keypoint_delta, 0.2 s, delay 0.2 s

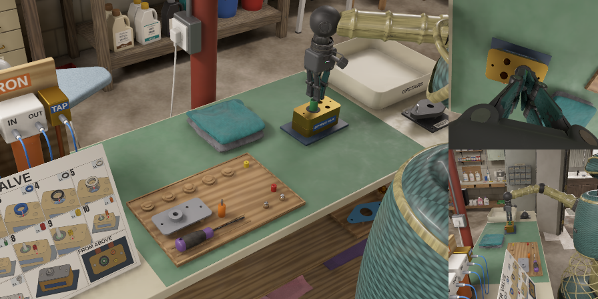R 299 904 1499, 0 100 0, -79 1 -61, 4. Base. Camera 1043, 2 60 80, 100 -3 0

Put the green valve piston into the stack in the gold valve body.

R500522500497501496504501502 B500500500
